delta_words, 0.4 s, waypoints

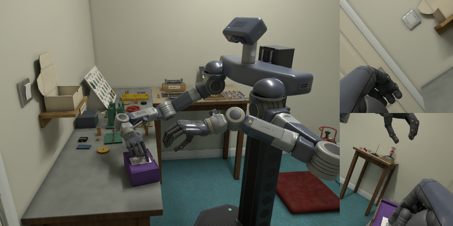R -102 591 983, 44 80 -40, 24 -53 -81, 0, tips 21 44 81, 17 48 125, 6 43 74, -10 40 66, -22 39 60. L 5 439 829, -61 79 -7, 78 62 10, 31, tips 15 -24 124, 21 -69 125, 4 -70 125, -13 -70 122, -27 -72 109. Base. Camera 1466, 0 36 93, 100 0 0

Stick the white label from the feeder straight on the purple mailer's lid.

R left 6 up 6 away 15 tipaway 0t500500501i500499500m500500500r500500500l500500500 L left 1 down 1 near 1 tipaway 0 close 1t500500500i500500500m500500500r500500500l500500500 B500500500
